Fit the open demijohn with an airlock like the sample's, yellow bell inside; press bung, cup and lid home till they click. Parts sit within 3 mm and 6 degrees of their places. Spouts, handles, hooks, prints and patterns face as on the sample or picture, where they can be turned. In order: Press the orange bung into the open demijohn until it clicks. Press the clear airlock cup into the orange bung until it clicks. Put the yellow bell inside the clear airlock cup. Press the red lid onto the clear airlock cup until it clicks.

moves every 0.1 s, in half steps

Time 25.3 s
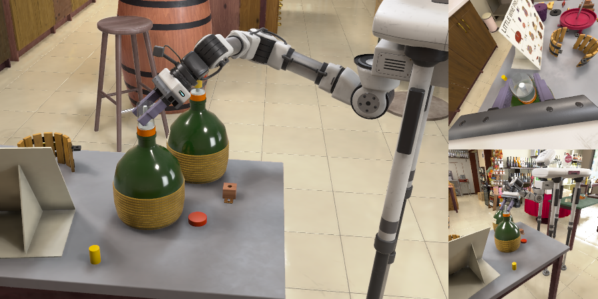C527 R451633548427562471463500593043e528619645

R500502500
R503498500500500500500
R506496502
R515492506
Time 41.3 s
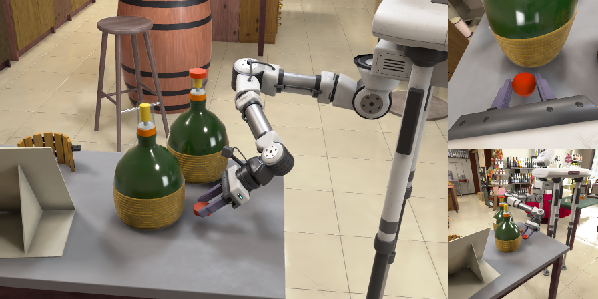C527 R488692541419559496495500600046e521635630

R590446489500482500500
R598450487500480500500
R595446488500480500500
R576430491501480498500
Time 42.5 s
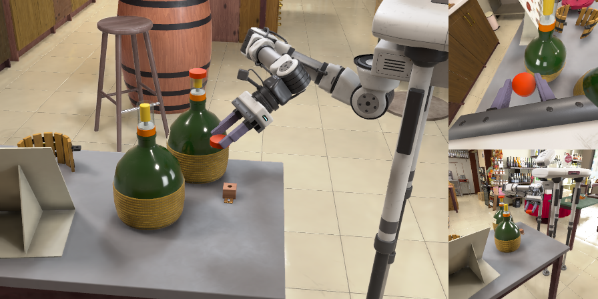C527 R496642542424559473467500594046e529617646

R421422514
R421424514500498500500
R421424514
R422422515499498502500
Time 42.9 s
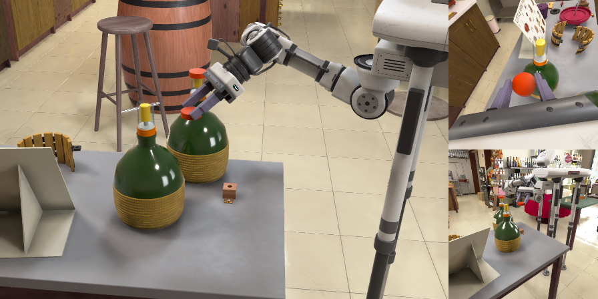C527 R479625545425560472465500594046e531614647

R423422514
R421426514
R419436513500498500500
R429482513
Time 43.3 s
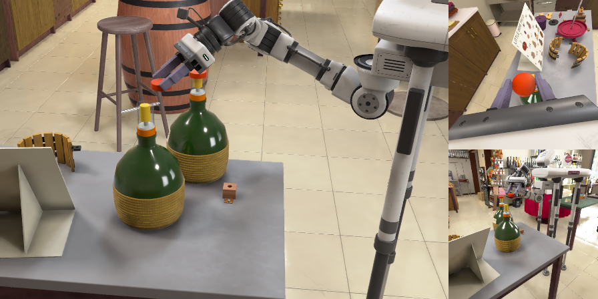C527 R464611547425559471464500593046e531611643

R443528511
R464544509500500503500
R486536505
R499520502
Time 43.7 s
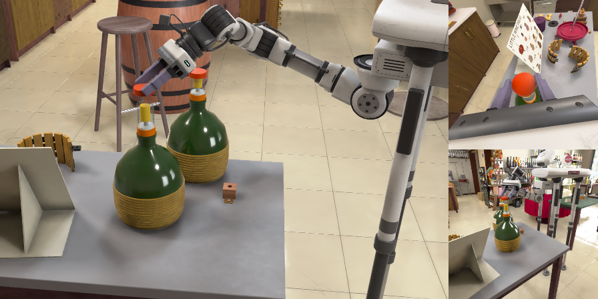C527 R454616550425559471464500593046e529615644

hold
hold
hold
R501510498
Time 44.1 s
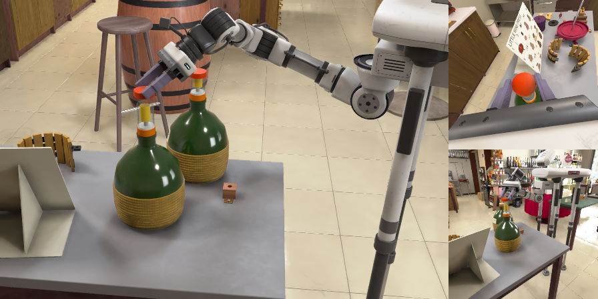C527 R454617549425559471464500593046e529615644

R501518498
R500522500
R500520500
R500516500
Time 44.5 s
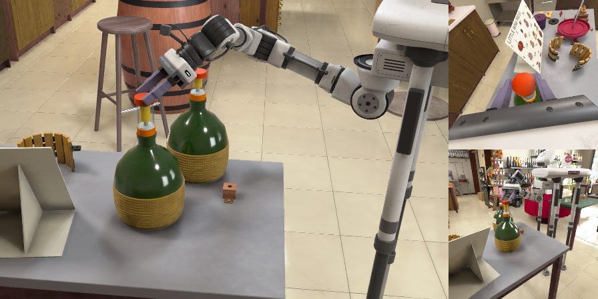C527 R454621549425559471464500593046e529617645

R500512500
R500512500
R500514500
R500510500
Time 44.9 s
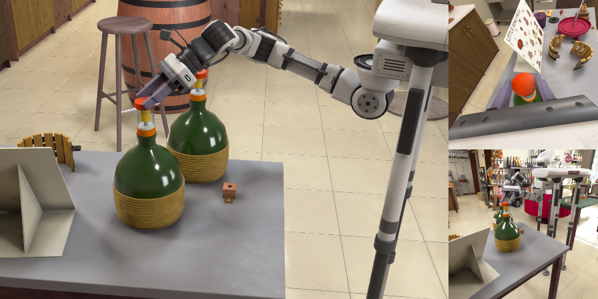C527 R454624549425559471464500593046e529619645

hold
hold
R497508500500500497500
R497516500501500496500
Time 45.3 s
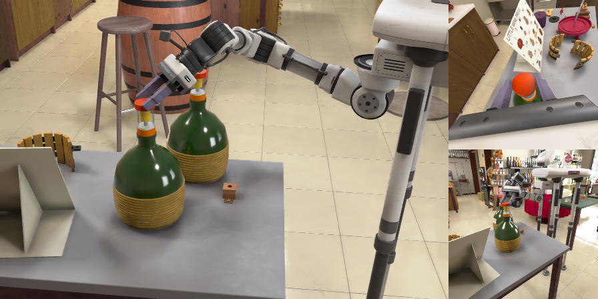C527 R454624549425559471464500593046e529619645

R496524499
R492534497503500492500
R490542497
R490548497504500491500
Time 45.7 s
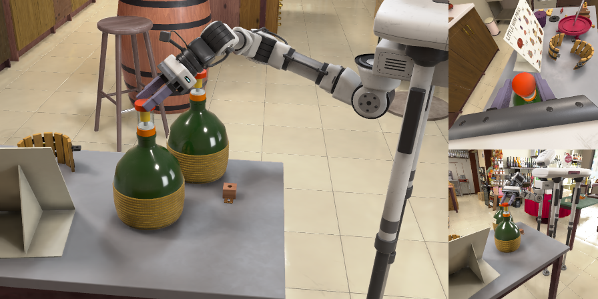C527 R454625549425560471463500593046e528619645

R488550496
hold
hold
R491538499503500492500
R494528498502500494500
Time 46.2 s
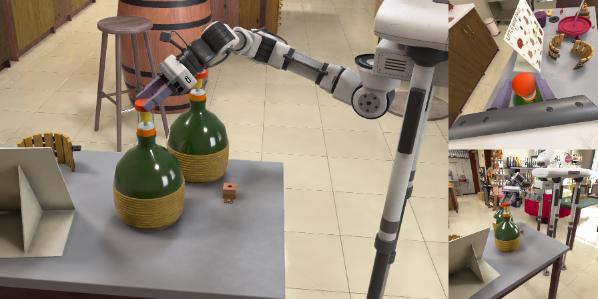C527 R454625549425559471463500593046e528619645

R496518499500500497500
R498510499500500500500
R498508499
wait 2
R498508499500500500529
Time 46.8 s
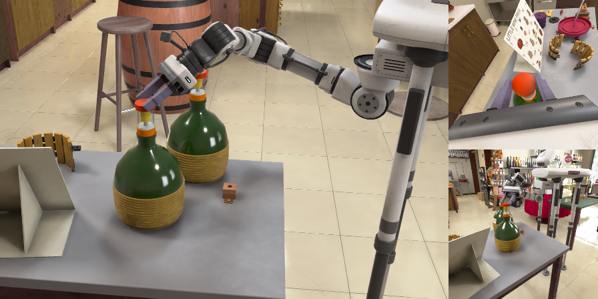C527 R454625549425559471464500593046e529619646

hold
hold
hold
hold
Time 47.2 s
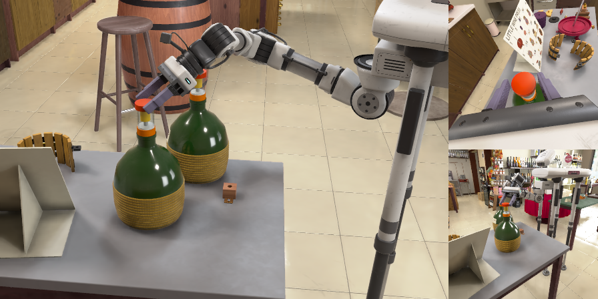C527 R454626549425559471464500593065e529619646

hold
hold
hold
R503496502
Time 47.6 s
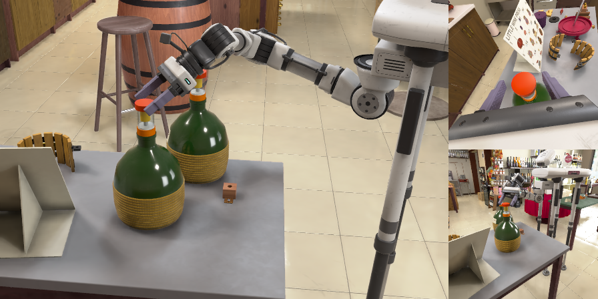C527 R454625549425559471464500593075e529619646

R509488504
R521476508
R535462513
R552452520
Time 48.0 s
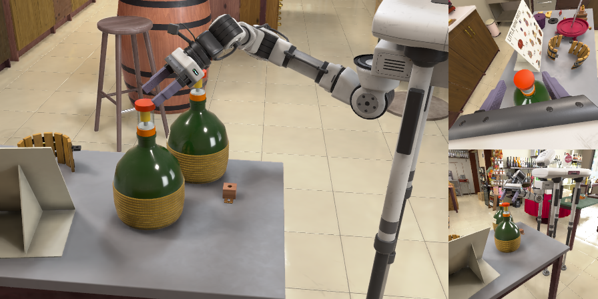C527 R460619551425559471464500593075e530617648

R566450525
R569454528
R563460526
R550470519
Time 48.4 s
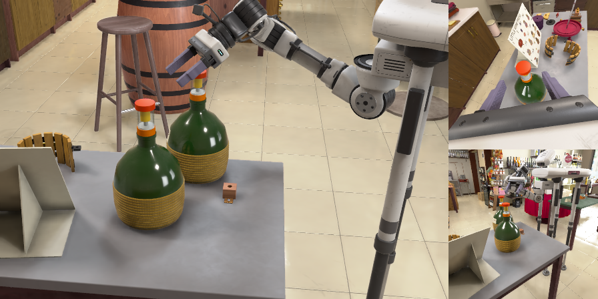C527 R474610557424558471463500593075e536611654

R533480512
R517490507
hold
R502500501
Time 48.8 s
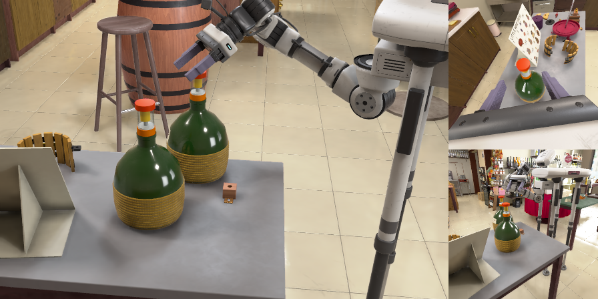C527 R477608558425559471464500593075e537610656

hold
hold
hold
hold
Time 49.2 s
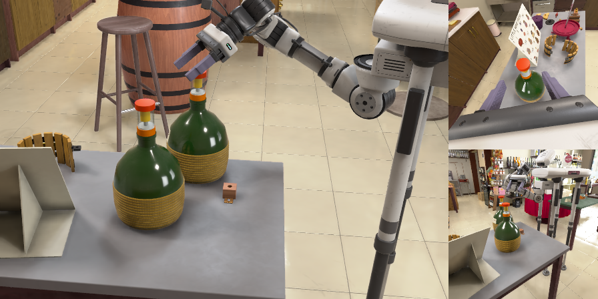C527 R477608558425559471464500593075e537609656

hold
hold
hold
hold
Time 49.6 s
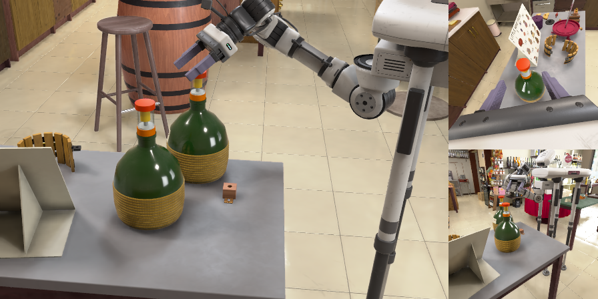C527 R477608558425559471464500593075e537610656

done
